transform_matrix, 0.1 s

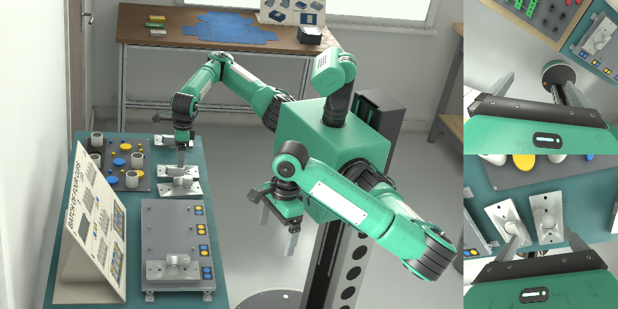R 380 -384 83, 0 1 -100, -33 -94 -1, 96. L 474 379 337, 0 0 -100, 0 -100 0, 110. Camera 1174 1302 1228, -44 -74 -51, -89 45 12
right matrix: 0.944 -0.330 -0.002 0.380 -0.330 -0.944 0.012 -0.384 -0.006 -0.010 -1.000 0.083; gripper: 0.096
left matrix: 1.000 0.001 -0.001 0.474 0.001 -1.000 0.000 0.379 -0.001 0.000 -1.000 0.337; gripper: 0.110

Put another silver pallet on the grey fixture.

right matrix: 0.944 -0.330 -0.005 0.373 -0.330 -0.944 0.005 -0.403 -0.006 -0.003 -1.000 0.065
left matrix: 1.000 0.001 -0.001 0.473 0.001 -1.000 0.001 0.379 -0.001 -0.001 -1.000 0.337
